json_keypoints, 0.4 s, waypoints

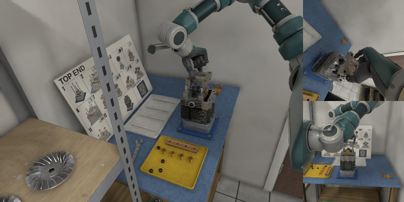R 400 -217 1046, -35 0 -94, -1 -100 0, 42, tips 15 8 124, 16 85 125, 6 45 63, -10 43 56, -22 42 51. Base. Camera 209 493 1443, 41 -72 -57, -90 -43 -10
{"arm": {"points": [442.3, -217.8, 1158.5, 400.3, -186.4, 1046.1, 399.4, -248.5, 1046.3], "thumb": [14.8, 7.6, 124.4], "index": [15.5, 84.6, 125.3], "middle": [6.3, 44.8, 62.9], "ring": [-10.0, 43.0, 55.7], "little": [-22.1, 42.1, 50.5]}, "base": [0.0, 0.0, 0.000]}

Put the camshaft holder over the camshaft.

{"arm": {"points": [451.7, -217.2, 1153.6, 410.1, -194.2, 1041.0, 409.9, -241.0, 1041.3], "thumb": [15.9, 30.8, 121.5], "index": [17.0, 62.3, 122.4], "middle": [6.3, 44.8, 62.8], "ring": [-10.2, 43.2, 55.6], "little": [-21.7, 42.1, 50.4]}, "base": [0.0, -0.1, 0.000]}
